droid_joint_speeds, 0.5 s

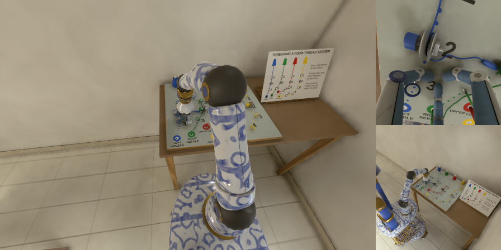R joints -9 30 3 97 -1 53 115, 534 97 784, 0 1 -100, -22 -98 -1, 18, tips 0 -17 132, 15 9 133, -15 8 132. Torso joints 367. Base. Head -6 51. Camera 15 143 1385, 62 -7 -78, -11 -99 0

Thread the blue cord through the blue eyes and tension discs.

[0.08, -0.03, -0.02, -0.18, 0.02, 0.21, -0.11, 0.87, 0.000, 0.000, 0.000, 0.000, 0.000, 0.000, 0.000, 0.000, 0.000, 0.000, 0.000, 0.000, 0.000, 0.00, 0.00]
